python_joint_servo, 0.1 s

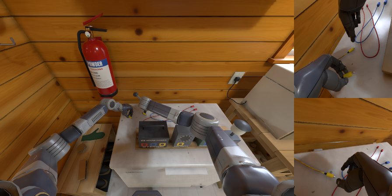R joints 2 66 -83 54 30 -73 109, 646 -3 79, 14 25 -96, 74 -67 -7, 14, tips 15 26 125, 15 67 126, 6 43 75, -10 40 66, -22 39 60. L joints 35 58 -78 61 71 -49 -19, 617 140 51, -3 -5 -100, -78 62 0, 6, tips 15 -35 124, 25 -57 126, 5 -56 124, -10 -43 55, -22 -42 51. Torso joints 671. Base. Head 0 42. Camera 119 1 689, 74 0 -67, 0 -100 0
right.servo_j([0.028, 1.159, -1.448, 0.940, 0.532, -1.273, 1.895])
right.gripper.move(0.014)
right.move_thumb(0.015, 0.026, 0.125)
right.move_index(0.015, 0.067, 0.126)
right.move_middle(0.006, 0.043, 0.075)
right.move_ring(-0.010, 0.040, 0.066)
right.move_little(-0.022, 0.039, 0.060)
left.servo_j([0.611, 1.008, -1.360, 1.068, 1.232, -0.855, -0.329])
left.gripper.move(0.006)
left.move_thumb(0.015, -0.035, 0.124)
left.move_index(0.025, -0.057, 0.126)
left.move_middle(0.005, -0.056, 0.124)
left.move_ring(-0.010, -0.043, 0.055)
left.move_little(-0.022, -0.042, 0.051)
torso.move(0.671)
base.move(0.000, 0.000, 0.000)
head.move(-0.002, 0.732)

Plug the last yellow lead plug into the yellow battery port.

right.servo_j([-0.007, 1.137, -1.445, 0.864, 0.517, -1.217, 1.894])
right.move_thumb(0.015, 0.027, 0.124)
right.move_index(0.015, 0.068, 0.125)
right.move_middle(0.006, 0.043, 0.074)
right.move_little(-0.021, 0.039, 0.060)
left.servo_j([0.613, 1.008, -1.360, 1.070, 1.233, -0.859, -0.331])
left.gripper.move(0.000)
left.move_thumb(0.018, -0.063, 0.112)
left.move_index(0.021, -0.042, 0.119)
left.move_middle(0.005, -0.045, 0.118)
left.move_ring(-0.010, -0.043, 0.056)
left.move_little(-0.021, -0.041, 0.052)
head.move(0.000, 0.732)
